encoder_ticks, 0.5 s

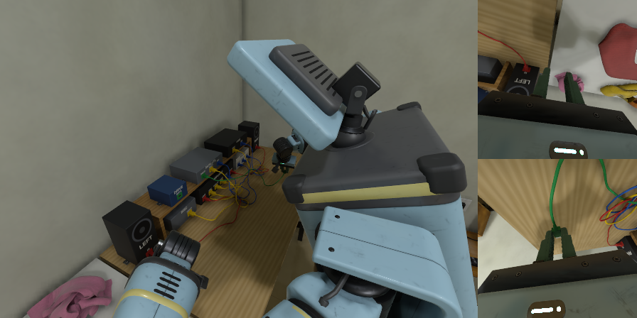R joints 78 82 -74 127 52 -98 134, 357 -487 94, 3 -50 -86, 100 5 0, 15. L joints 111 67 -100 132 50 -70 73, 470 284 140, 50 0 -87, 0 100 0, 28. Torso joints 419. Base. Camera 111 492 706, 41 -77 -48, -89 -46 -1
2937,2979,1210,3492,2637,934,3574,15,3311,2814,911,3551,2620,1252,2880,28,419,0,0,2048

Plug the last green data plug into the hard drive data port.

3027,2795,1184,3560,2609,815,3505,0,3312,2815,912,3552,2621,1252,2879,28,418,0,0,2048
